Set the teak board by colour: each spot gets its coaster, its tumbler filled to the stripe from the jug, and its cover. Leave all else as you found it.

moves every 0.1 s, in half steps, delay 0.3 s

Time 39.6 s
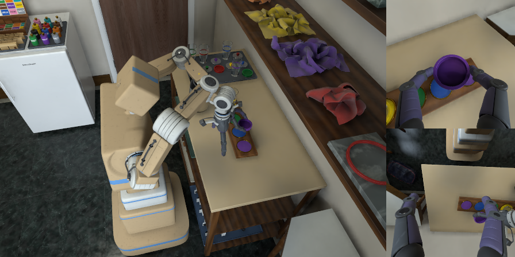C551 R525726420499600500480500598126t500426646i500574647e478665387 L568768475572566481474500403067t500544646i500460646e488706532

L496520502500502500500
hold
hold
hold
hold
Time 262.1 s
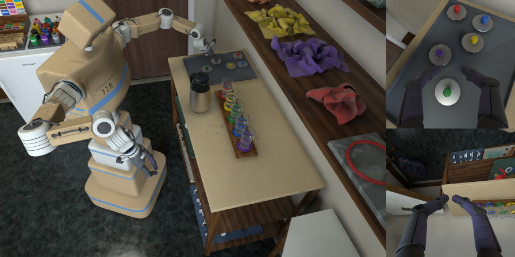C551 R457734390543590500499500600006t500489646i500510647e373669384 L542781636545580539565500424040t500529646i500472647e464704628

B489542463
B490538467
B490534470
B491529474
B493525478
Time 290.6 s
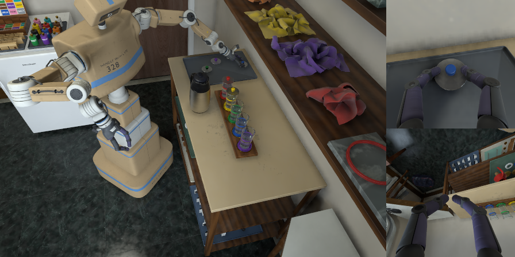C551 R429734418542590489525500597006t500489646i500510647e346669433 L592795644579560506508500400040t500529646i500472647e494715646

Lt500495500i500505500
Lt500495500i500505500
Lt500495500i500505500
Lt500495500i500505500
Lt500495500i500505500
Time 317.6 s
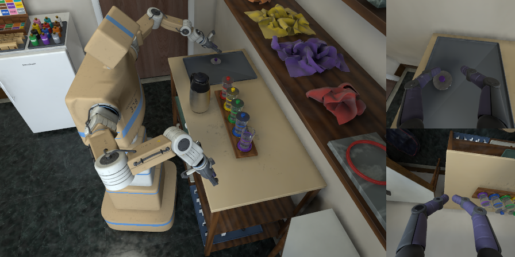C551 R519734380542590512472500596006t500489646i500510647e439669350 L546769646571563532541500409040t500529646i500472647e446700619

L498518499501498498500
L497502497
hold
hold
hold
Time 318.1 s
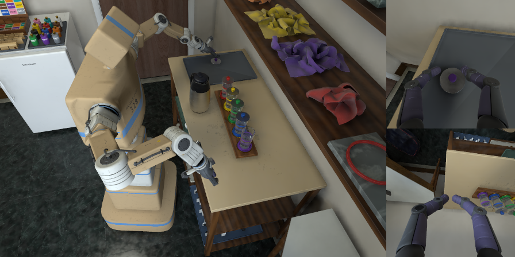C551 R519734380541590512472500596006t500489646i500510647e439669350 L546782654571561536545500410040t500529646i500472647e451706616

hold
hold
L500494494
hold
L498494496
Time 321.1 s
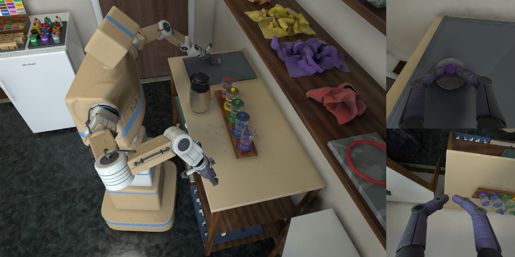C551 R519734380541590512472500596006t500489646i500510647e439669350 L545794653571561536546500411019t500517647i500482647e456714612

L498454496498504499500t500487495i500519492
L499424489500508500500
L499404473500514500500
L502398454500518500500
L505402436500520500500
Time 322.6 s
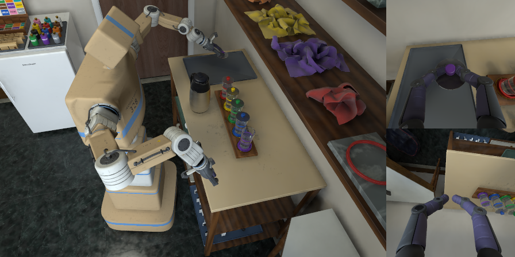C551 R519734380541590512472500596006t500489646i500510647e439669351 L550754613579561511514500401016t500516645i500483646e442696620

L511476389499520502500
L511478389499520502500
L511482389500520500500
L513482387498520499500
L511486386498520499500
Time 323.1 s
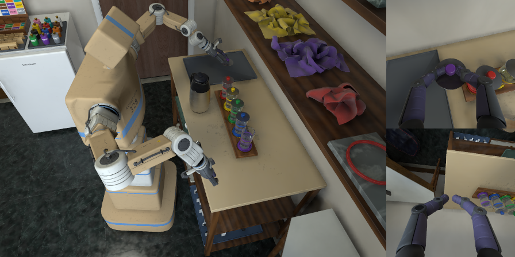C551 R519734380542590512472500596006t500489646i500510647e439669350 L554747584579561497496500400016t500516645i500483646e452691616

L510488384500520500500e557480449
L511490386500520500500
L513490387500520500500
L511492389500520500500
L511494386498520499500
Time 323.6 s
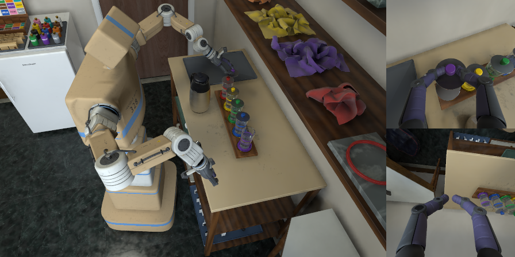C551 R519734380541590512472500596006t500489646i500510647e439669350 L558744554578561483479500402016t500516645i500483646e466687606

L511496386498520499500
L511500386500520500500
L511500389500520500500
L510502387498520499500
L510506387498520499500e535510414
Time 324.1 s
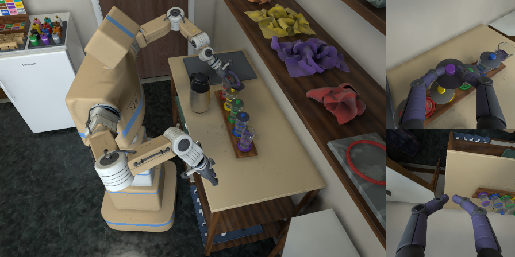C551 R519734380542590512472500596006t500489646i500510647e439669350 L562743524573561470462500408016t500516645i500483646e479685590

L511510389498520499500e530512410
L512512391500520500500
L511516396498520499500
L509520410498516499500
L506520434498512499500
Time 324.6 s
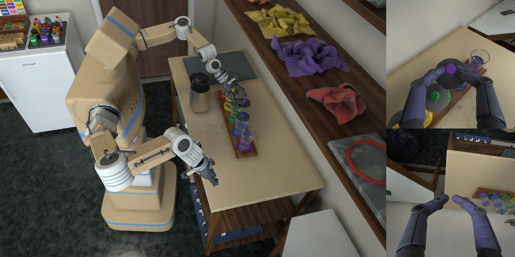C551 R519734379542590512472500596006t500489646i500510647e439669350 L566745494567561457446500416016t500516645i500483646e489687569

L503514460498508499500
L499504483
L497498500
L496496505500500500500
hold
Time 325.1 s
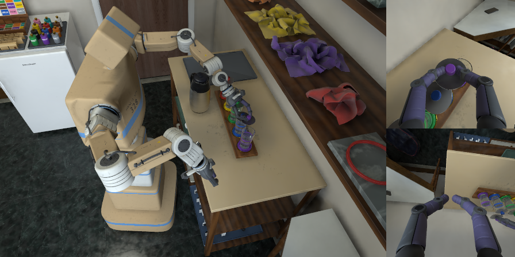C551 R519734379542590512472500596006t500489646i500510647e439669350 L569750472561561449435500424016t500516645i500483646e491692551

hold
hold
hold
hold
L498498506
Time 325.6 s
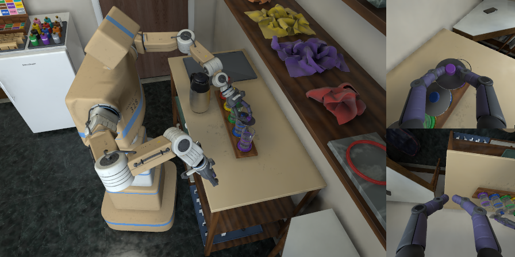C551 R519734379542590512472500596006t500489646i500510647e439669350 L568750472560561448435500424016t500516645i500483646e491693550

L498498509
hold
hold
hold
L498504487
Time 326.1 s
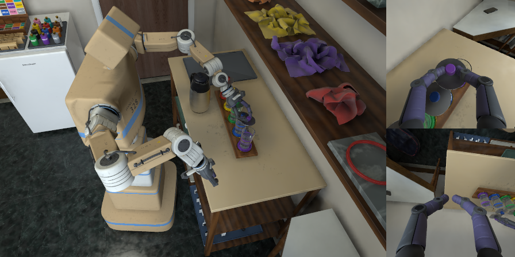C551 R519734379542590512472500596006t500489646i500510647e439669350 L569751472560561448435500424016t500516645i500483646e491693551

L498512475
L497516463501500498500
L497514461
L498520469
L499526480
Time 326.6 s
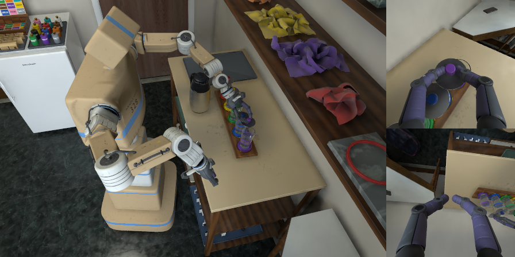C551 R519734379542590512472500596006t500489646i500510647e439669350 L569752470560561448435500424016t500516645i500483646e491694548

L498526493e495518475
L496520499e497510482
L496510505
hold
L497496503
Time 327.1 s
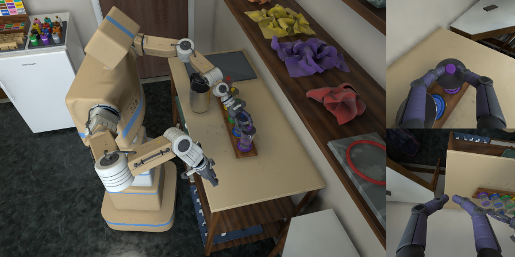C551 R519734379542590512472500596006t500489646i500510647e439669350 L569758463560561449435500424016t500516645i500483646e491698539

hold
Lt500491497i500515495
Lt500497499i500505498
Lt500501500i500499500
Lt500503500i500497500
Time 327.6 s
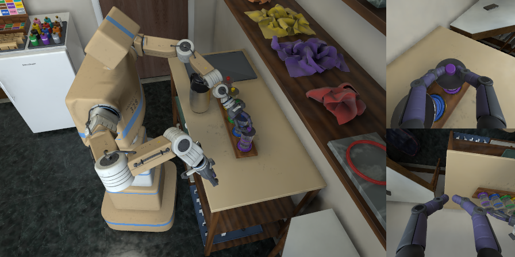C551 R519734379542590512472500596006t500489646i500510647e439669350 L569760463561561449435500424016t500516645i500483646e490699539

Lt500505500i500495500
Lt500511500i500489500
Lt500509500i500491500
Li500495500
hold
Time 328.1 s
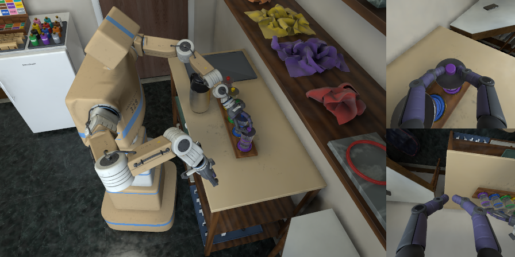C551 R519734379542590512472500596006t500489646i500510647e439669350 L569760463561561449435500424023t500520646i500480646e490699539

hold
L497494503
L497474503
L493452505
L485428511
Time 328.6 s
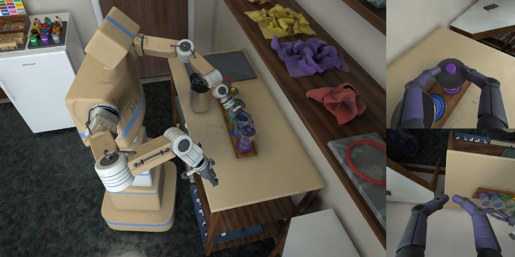C551 R519734379542590512472500596006t500489646i500510647e439669350 L569760463561561449435500424039t500528646i500472647e490699539

L477416520
L465414531
L455424540
L446438548
L443452551
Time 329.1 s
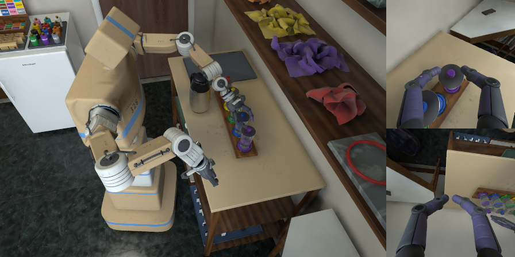C551 R519734379542590512472500596006t500489646i500510647e439669350 L567747464561560449435501424039t500528646i500472647e491689544

L448470545
L460484534
L479492519
L491496508
hold
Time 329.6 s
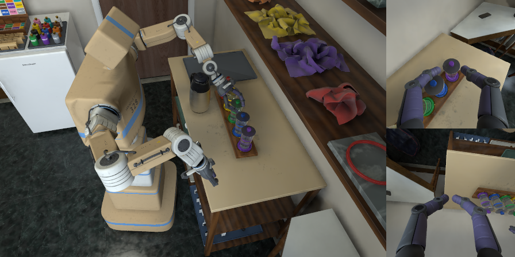C551 R519734379542590512472500596006t500489646i500510647e439669350 L554733475561560449435501424039t500528646i500472647e488677560

hold
L497498503
hold
hold
Rt500489500i500512500
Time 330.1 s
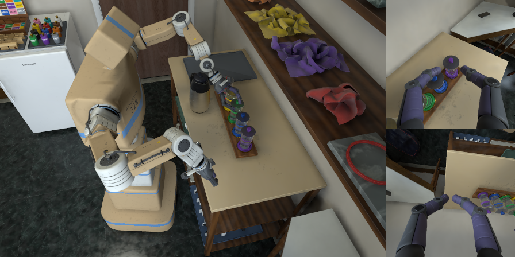C551 R519734379541590512472500596006t500489646i500510647e439669350 L552732477561561449435501424039t500528646i500472647e487676563

Rt500478500i500523500
hold
hold
hold
hold
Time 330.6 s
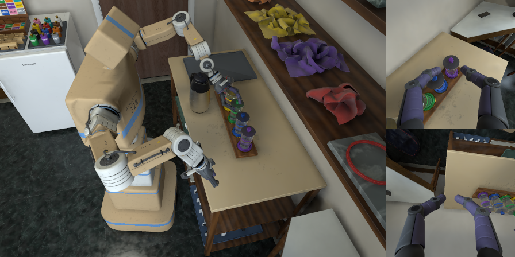C551 R519734379542590512472500596026t500478646i500520647e439669350 L552733477561561449435501424039t500528646i500472647e487676563

hold
hold
hold
R497496503
R498496506
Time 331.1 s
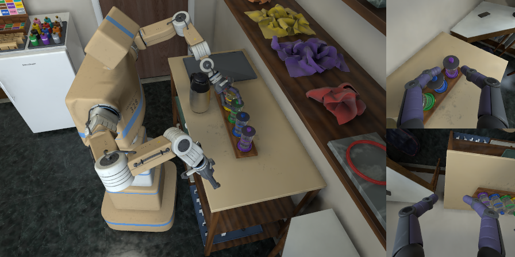C551 R519734379542590512472500596050t500467646i500533647e439669350 L552733477561561449435501424039t500528646i500472647e487676563

hold
R499496504
hold
hold
hold
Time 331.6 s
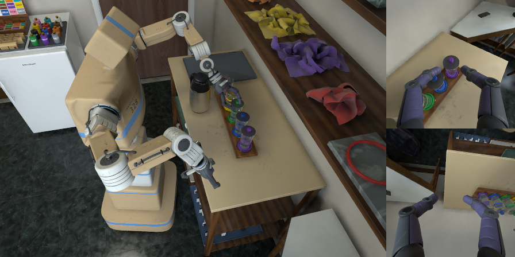C551 R519734380542590512472500596050t500467646i500533647e439669351 L552733477561561449435501424039t500528646i500472647e487676563

hold
hold
hold
hold
hold
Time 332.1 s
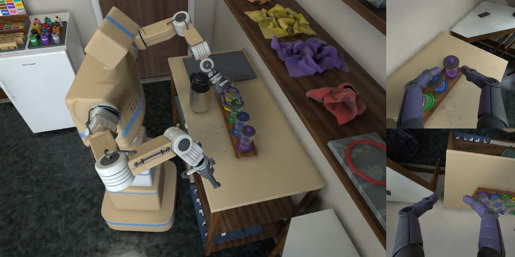C551 R519734380541590512472500596050t500467646i500533647e439669351 L552733477561561449435501424039t500528646i500472647e487676563

hold
hold
hold
hold
hold
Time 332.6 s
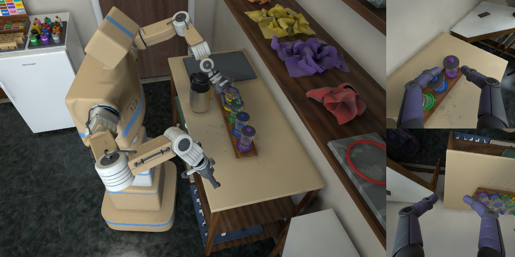C551 R519734380542590512472500596050t500467646i500533647e439669351 L552733477561561449435501424039t500528646i500472647e487676563

hold
hold
hold
hold
hold
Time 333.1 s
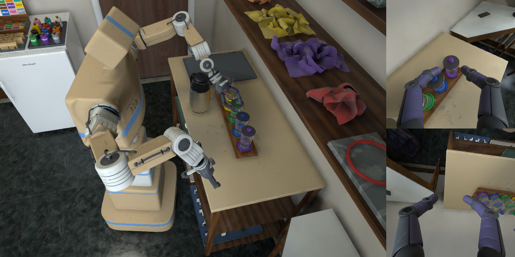C551 R519734380542590512472500596050t500467646i500533647e439669351 L552733477561561449435501424039t500528646i500472647e487676563

done
